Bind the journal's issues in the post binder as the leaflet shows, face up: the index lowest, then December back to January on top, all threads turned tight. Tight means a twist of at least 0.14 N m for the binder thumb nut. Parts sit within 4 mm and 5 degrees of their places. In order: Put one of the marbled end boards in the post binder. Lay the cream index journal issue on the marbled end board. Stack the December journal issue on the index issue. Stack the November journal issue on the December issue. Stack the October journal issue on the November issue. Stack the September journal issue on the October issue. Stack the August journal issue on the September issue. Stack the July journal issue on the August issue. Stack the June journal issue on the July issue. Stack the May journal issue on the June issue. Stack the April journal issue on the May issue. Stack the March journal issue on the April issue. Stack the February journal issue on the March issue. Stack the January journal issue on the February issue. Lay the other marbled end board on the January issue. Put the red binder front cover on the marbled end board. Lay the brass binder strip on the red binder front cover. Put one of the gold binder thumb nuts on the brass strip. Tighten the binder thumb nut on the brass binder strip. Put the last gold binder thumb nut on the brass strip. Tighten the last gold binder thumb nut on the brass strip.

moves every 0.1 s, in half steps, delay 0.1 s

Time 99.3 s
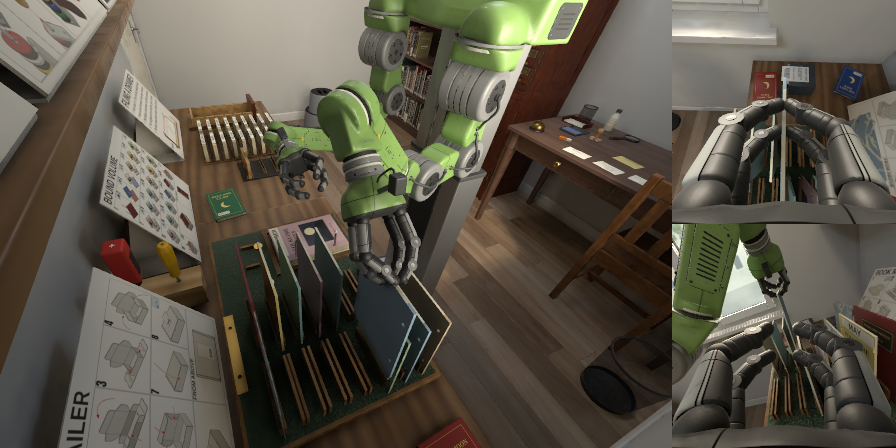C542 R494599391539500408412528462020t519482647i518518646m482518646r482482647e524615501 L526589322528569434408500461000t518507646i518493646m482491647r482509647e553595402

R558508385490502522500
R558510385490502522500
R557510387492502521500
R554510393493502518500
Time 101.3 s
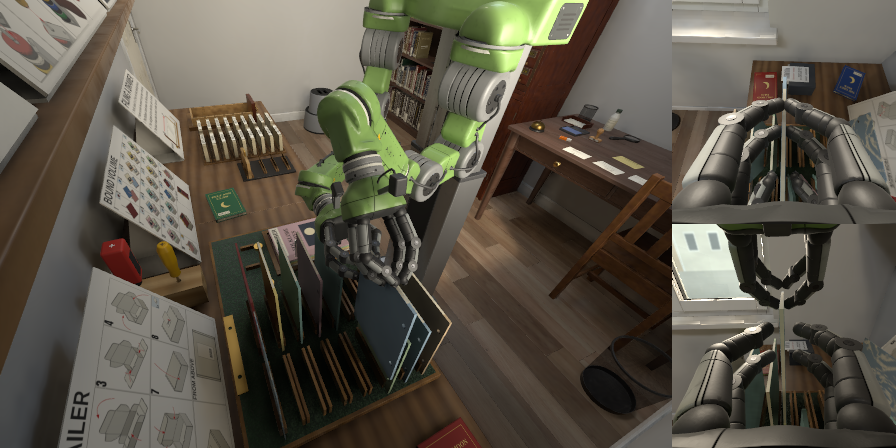C542 R518602339539500408408500461020t519482647i518518646m482518646r482482647e523607468 L526589321528570434408500461000t518507646i518493646m482491647r482509647e553595402

hold
hold
hold
hold
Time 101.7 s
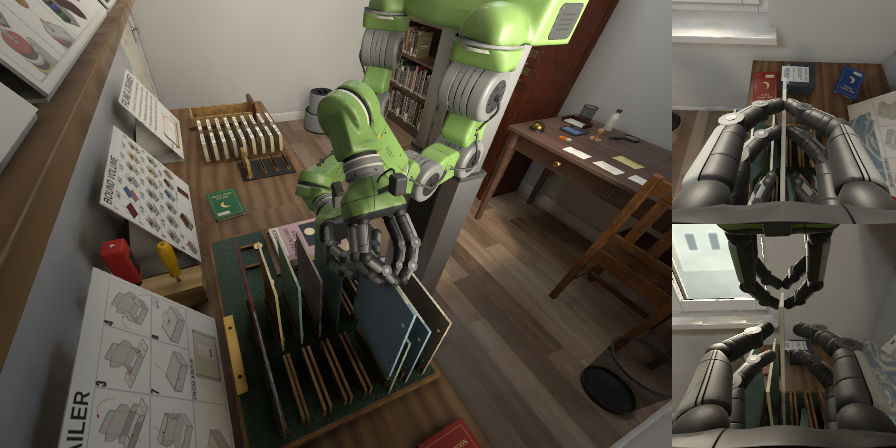C542 R518602339539500408408500461020t519482647i518518646m482518646r482482647e523607468 L526589322528569434408500461000t518507646i518493646m482491647r482509647e553595402

hold
hold
hold
hold
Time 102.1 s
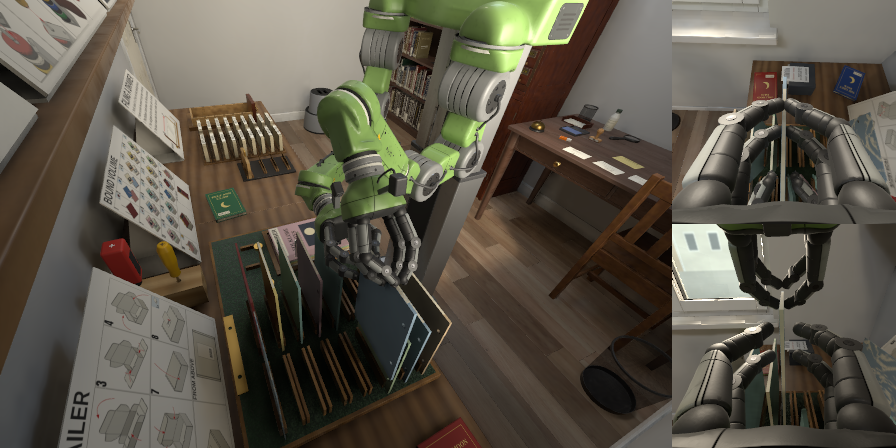C542 R518602339539500408408500461020t519482647i518518646m482518646r482482647e523607468 L526589321528570434408500461000t518507646i518493646m482491647r482509647e553595402

hold
hold
hold
hold
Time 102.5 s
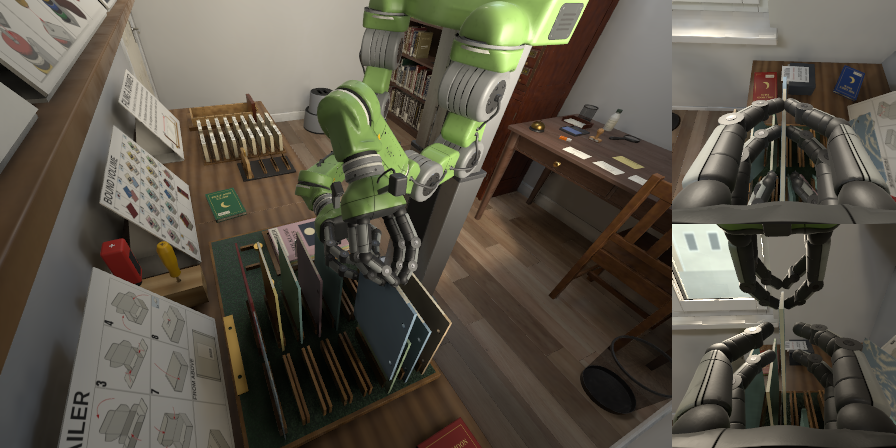C542 R518602339539500408408500461020t519482647i518518646m482518646r482482647e523607468 L526589321528570434408500461000t518507646i518493646m482491647r482509647e553595402

hold
hold
hold
hold
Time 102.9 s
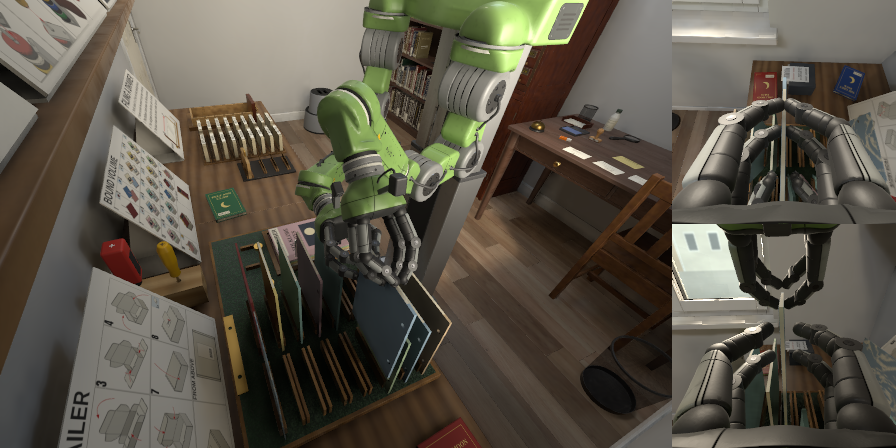C542 R518602339539500408408500461020t519482647i518518646m482518646r482482647e523607468 L526589321528570434408500461000t518507646i518493646m482491647r482509647e553595402

hold
hold
hold
hold
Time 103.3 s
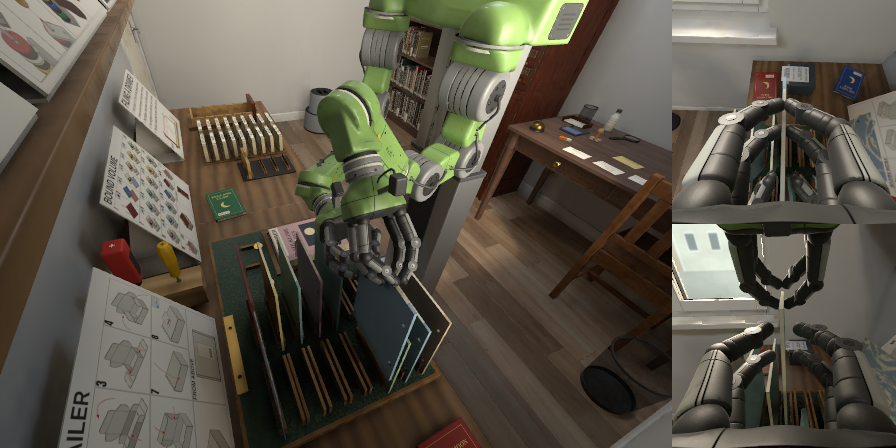C542 R518602339539500408408500461020t519482647i518518646m482518646r482482647e523607468 L526589321528570434408500461000t518507646i518493646m482491647r482509647e553595402

hold
hold
hold
hold
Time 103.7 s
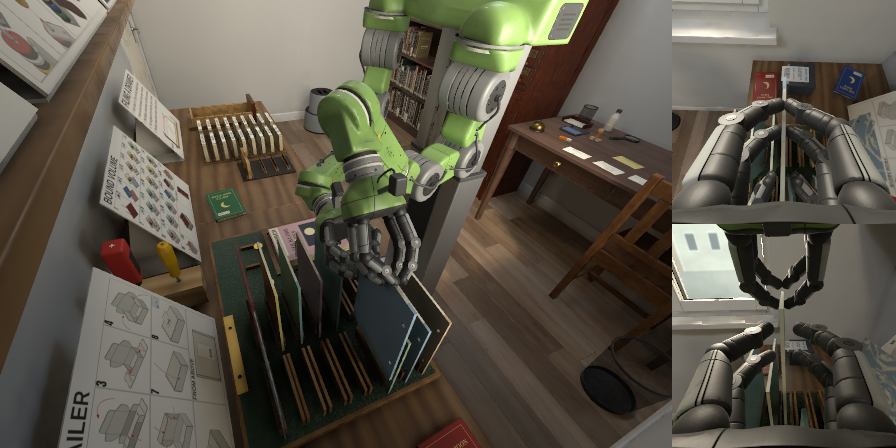C542 R518602339539500408408500461020t519482647i518518646m482518646r482482647e523607468 L526589321528570434408500461000t518507646i518493646m482491647r482509647e553595402

hold
hold
hold
hold
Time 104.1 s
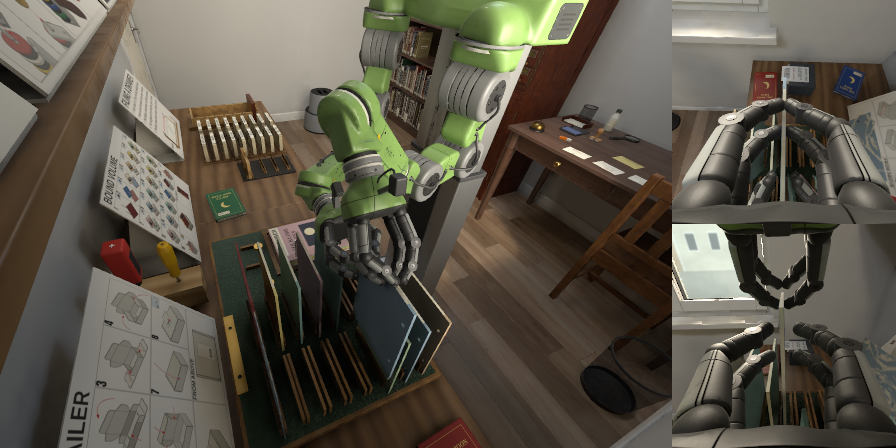C542 R518602339539500408408500461020t519482647i518518646m482518646r482482647e523607468 L526589321528570434408500461000t518507646i518493646m482491647r482509647e553595402

hold
hold
hold
hold
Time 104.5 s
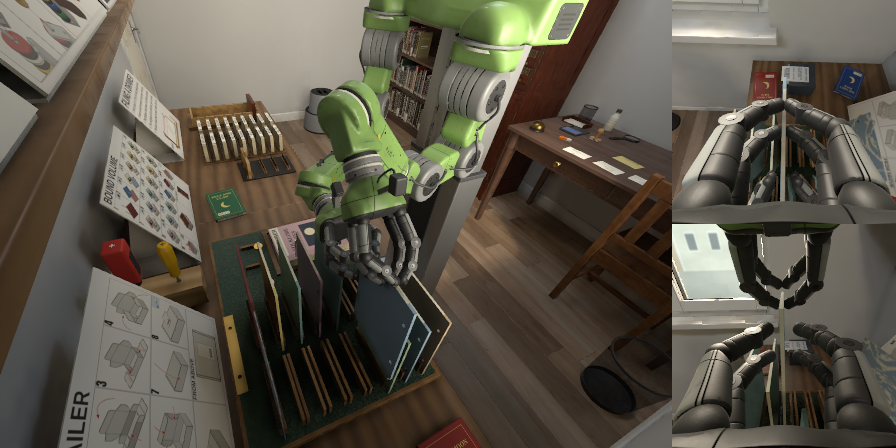C542 R518602339539500408408500461020t519482647i518518646m482518646r482482647e523607468 L526589321528570434408500461000t518507646i518493646m482491647r482509647e553595402

Rt500505500i500497500m500496500r500504500
Ri500496500r500505500
Rt500505500m500495500r500505500
Rt500505500i500496500m500495500r500505500
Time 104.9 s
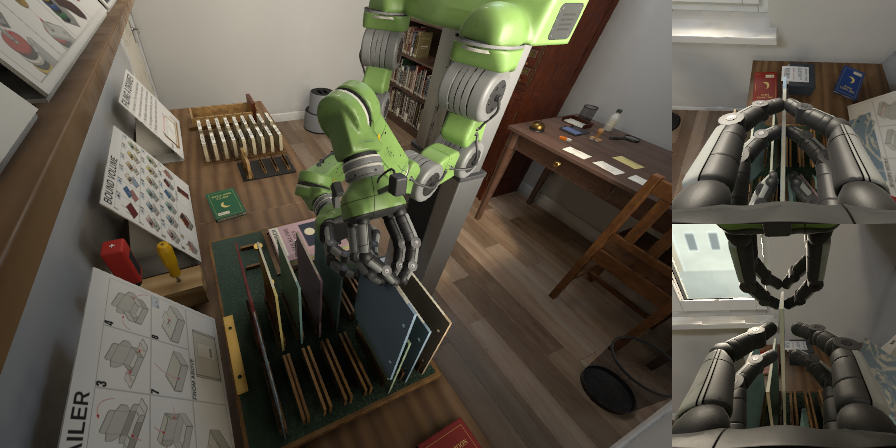C542 R518602339539500408408500461013t519486647i518515646m482515646r482485647e523607468 L526589321528570434408500461000t518507646i518493646m482491647r482509647e553595402

Rt500505500i500496500m500495500r500505500
Rt500505500i500496500m500495500r500505500
Rt500505500i500496500m500495500r500505500
Rt500505500i500496501m500495500r500505500
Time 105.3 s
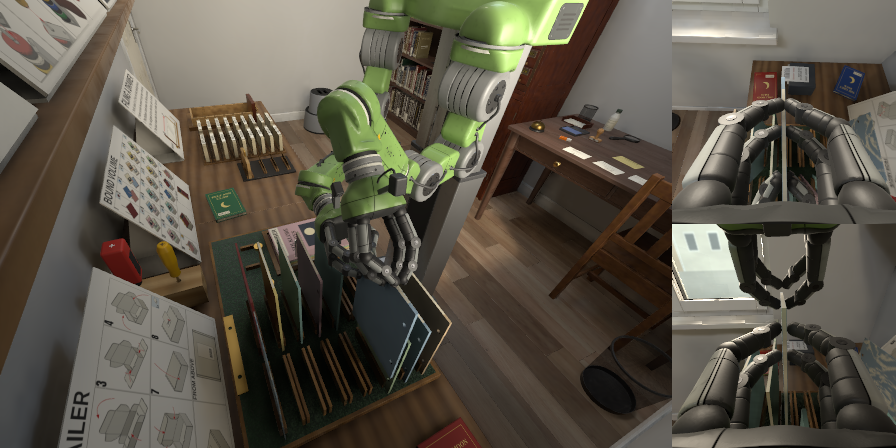C542 R518602339539500408408500461004t519491647i518511646m482510647r482490647e523607468 L526589321528570434408500461000t518507646i518493646m482491647r482509647e553595402

Rt500503498i500497499m500496498r500505498
Rt500512493i500483491m500482490r500518490
Rt499521487i500470481m500470481r500530481
Rt499524485i500466478m500465477r500534477
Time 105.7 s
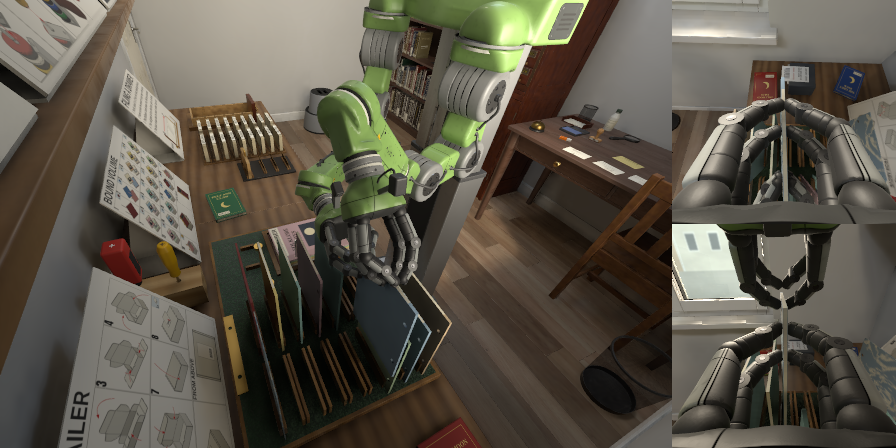C542 R518602339539500408408500461000t519493646i518509646m482508646r482493646e523607468 L526589322528570434408500461000t518507646i518493646m482492647r482509647e553595402

Ri500467479m500466478r500533478
Rt500523486i500468479
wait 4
Lm500505498
Lt500502500i500499499m500501498r500498498
Lt500506500i500494500m500496499r500503499
Lt500508501i500492501m500494500r500506500
Lm500494500r500506500
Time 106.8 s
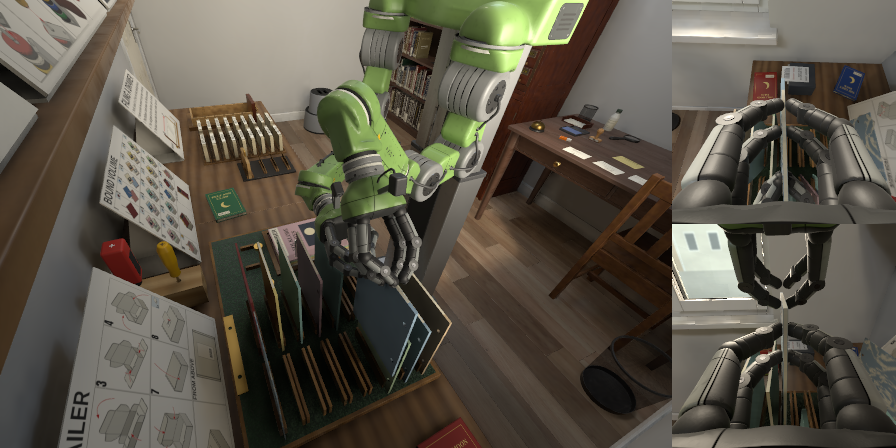C542 R518602339539500408408500461000t519494646i518509645m482508646r482493646e523607468 L526589321528569434408500461003t518510646i518491645m482490646r482510646e553595402

hold
Lm500498500r500502500
hold
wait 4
R499496512 L502492504
